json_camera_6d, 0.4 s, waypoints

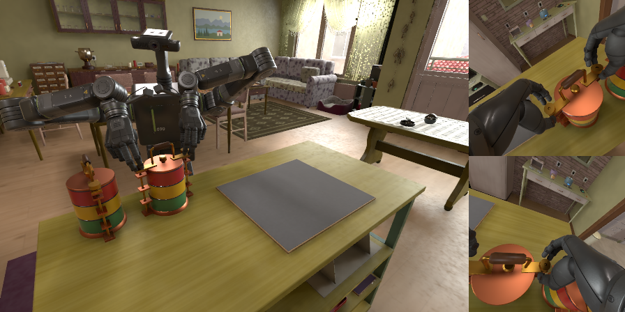R -282 19 698, 18 86 48, 28 42 -86, 33, tips 14 23 124, 24 70 125, 7 71 125, -10 42 59, -22 41 53. L -164 -25 793, -21 92 33, -47 -39 79, 32, tips 15 -24 124, 24 -71 125, 6 -71 126, -10 -42 59, -22 -41 54. Base. Camera 508, 1 -90 -43
{"right": {"position": [-0.282, 0.019, 0.698], "rotation": [0.943, -0.287, 0.167, 0.281, 0.422, -0.862], "gripper": 0.033, "thumb": [0.014, 0.023, 0.124], "index": [0.024, 0.070, 0.125], "middle": [0.007, 0.071, 0.125], "ring": [-0.010, 0.042, 0.059], "little": [-0.022, 0.041, 0.053]}, "left": {"position": [-0.164, -0.025, 0.793], "rotation": [-0.860, -0.006, -0.511, -0.468, -0.392, 0.792], "gripper": 0.032, "thumb": [0.015, -0.024, 0.124], "index": [0.024, -0.071, 0.125], "middle": [0.006, -0.071, 0.126], "ring": [-0.010, -0.042, 0.059], "little": [-0.022, -0.041, 0.054]}, "base": [0.000, 0.000, 0.000]}

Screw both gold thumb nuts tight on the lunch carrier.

{"right": {"position": [-0.283, 0.021, 0.696], "rotation": [0.440, -0.560, 0.702, 0.895, 0.207, -0.396], "gripper": 0.034, "thumb": [0.014, 0.022, 0.124], "index": [0.024, 0.071, 0.125], "middle": [0.007, 0.071, 0.125], "ring": [-0.010, 0.041, 0.064], "little": [-0.021, 0.039, 0.059]}, "left": {"position": [-0.167, -0.024, 0.793], "rotation": [-0.237, 0.217, -0.947, -0.969, -0.120, 0.216], "gripper": 0.033, "thumb": [0.015, -0.023, 0.124], "index": [0.024, -0.071, 0.125], "middle": [0.006, -0.071, 0.126], "ring": [-0.010, -0.041, 0.065], "little": [-0.021, -0.039, 0.059]}, "base": [0.000, 0.000, 0.000]}
